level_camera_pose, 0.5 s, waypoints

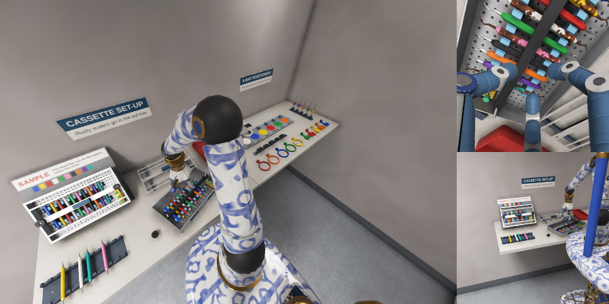R -209 635 404, -1 100 1, -83 -1 56, 38, tips 0 -28 147, 23 13 147, -23 13 147. Base. Camera 733, 0 71 71, 100 0 0
R448659351499600501417499556038t500500500i500500500m500500500 B500500500

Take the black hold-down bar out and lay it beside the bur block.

R449674350502600498417503555038t500501500i499500500m501500500
